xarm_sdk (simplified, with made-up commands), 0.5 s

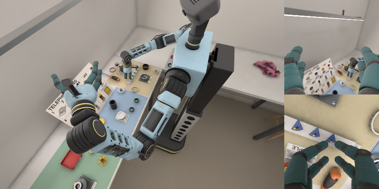R 475 -74 44, 0 0 -100, -37 93 0, 12, tips 19 -14 131, 19 14 131, -19 14 131, -19 -14 131. L 378 412 603, 69 -72 -7, -72 -69 6, 112, tips 19 66 131, 19 -66 131, -19 -66 131, -19 66 131. Base. Camera 70 616 937, 21 -52 -83, -93 -37 0
right.set_servo_cartesian([475.2, -74.2, 43.5, -180.0, 0.0, -158.4])
right.set_gripper_position(91)
right.move_thumb(18.7, -14.3, 130.8)
right.move_index(18.6, 13.9, 131.3)
right.move_middle(-18.6, 14.3, 131.0)
right.move_ring(-18.6, -14.0, 131.0)
left.set_servo_cartesian([378.2, 412.1, 603.4, 140.4, -84.8, -6.8])
left.set_gripper_position(850)
left.move_thumb(18.6, 66.1, 131.0)
left.move_index(18.6, -66.2, 131.0)
left.move_middle(-18.6, -66.2, 131.0)
left.move_ring(-18.6, 66.2, 131.0)
base.move(0.0, 0.0, 0.0)

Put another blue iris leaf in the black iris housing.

right.set_servo_cartesian([476.0, -73.8, 26.2, -180.0, 0.1, -158.4])
right.set_gripper_position(13)
right.move_thumb(18.7, -10.3, 130.4)
right.move_index(18.6, 7.0, 129.6)
right.move_middle(-18.6, 8.7, 129.2)
right.move_ring(-18.6, -8.5, 129.3)
left.set_servo_cartesian([378.2, 411.9, 603.4, 141.1, -84.9, -7.5])
base.move(-0.1, 0.0, 0.0)
